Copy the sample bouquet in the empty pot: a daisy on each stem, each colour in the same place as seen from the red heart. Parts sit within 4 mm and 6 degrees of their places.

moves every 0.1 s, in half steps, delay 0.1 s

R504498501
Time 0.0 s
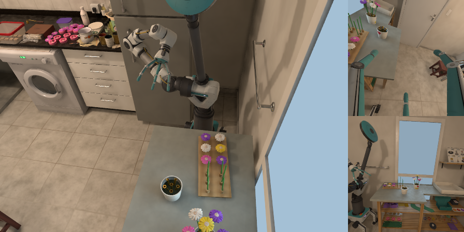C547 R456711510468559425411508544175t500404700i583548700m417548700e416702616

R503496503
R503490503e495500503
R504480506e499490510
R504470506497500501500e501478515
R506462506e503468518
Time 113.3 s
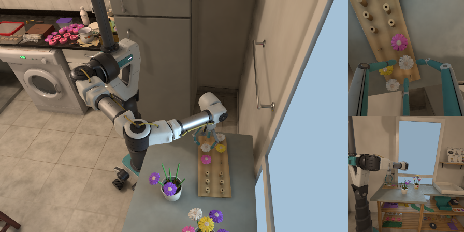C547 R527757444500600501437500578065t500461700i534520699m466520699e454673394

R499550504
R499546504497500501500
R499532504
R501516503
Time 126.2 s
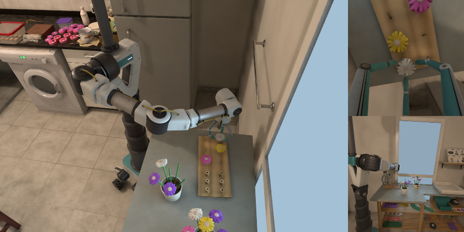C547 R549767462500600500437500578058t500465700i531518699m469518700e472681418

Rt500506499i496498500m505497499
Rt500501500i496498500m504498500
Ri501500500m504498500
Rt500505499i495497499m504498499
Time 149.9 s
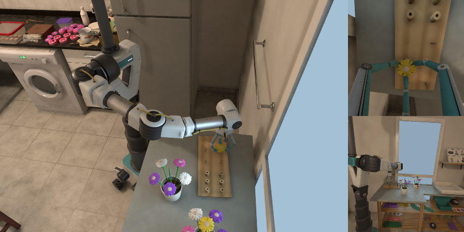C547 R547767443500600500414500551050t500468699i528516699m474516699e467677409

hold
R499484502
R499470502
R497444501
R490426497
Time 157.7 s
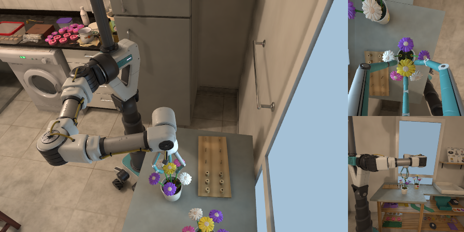C547 R482719384500600500414500551056t500464699i530517699m471516700e395653367

Ri503502500
Rm499501500
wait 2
R499492504
R499482504
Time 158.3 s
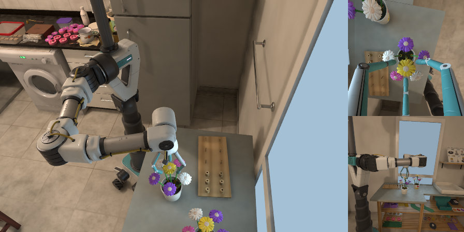C547 R482719384500600500414500551065t500461699i534519699m466519700e395653367

R501466504499498497500
R504450508492492493500
R508442513485484489500
R513444519477478486500
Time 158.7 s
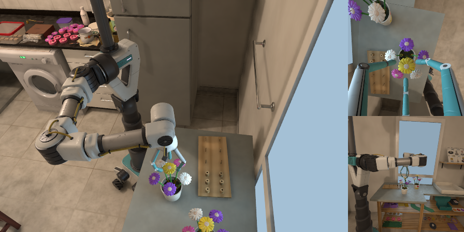C547 R483713384502600498413503549065t500461699i534519699m466519700e395651367

R516452522474474483500
R517458520472472482500
R515462520473472481500
R511462518473472481500
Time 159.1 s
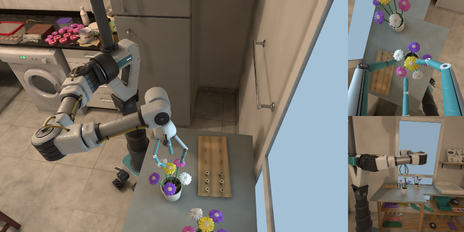C547 R486704386516597482407521531065t500461699i534519699m466519700e393646368

R503464518473472481500
R494466513473474481500
R482468509475476481500
R472472503476476484500
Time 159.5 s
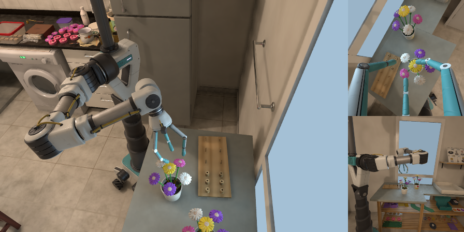C547 R487698387531590471407535512065t500461699i534519699m466519700e387644368

R467480498478478484500
R469490492481482487500
R476500490486486491500
R486508491489490494500
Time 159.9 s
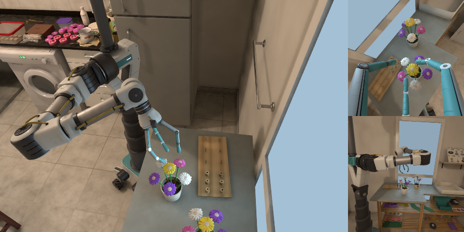C547 R483695385541584465410543498065t500461699i534519699m466519700e378645368

R497510497493494496500
R500506500
hold
hold
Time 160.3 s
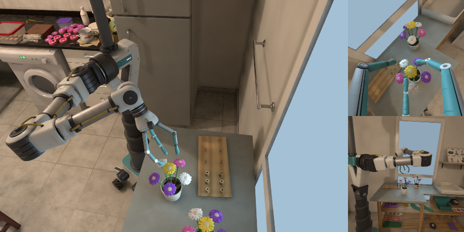C547 R482697384544582463411545493065t500461699i534519699m466519700e374647369

hold
hold
hold
hold
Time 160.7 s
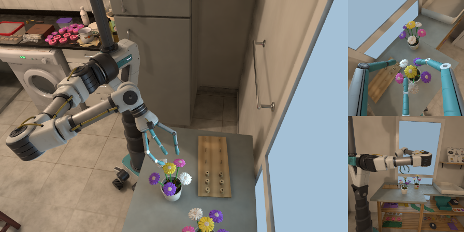C547 R482697384544582463411545493065t500461699i534519699m466519700e373647369

hold
hold
hold
hold
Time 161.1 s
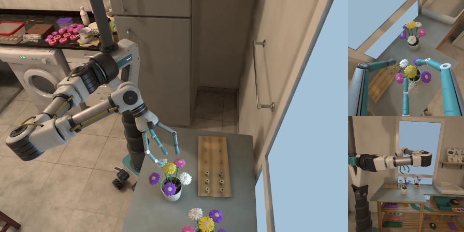C547 R482697384544582463411545493065t500461699i534519699m466519700e373647369

done
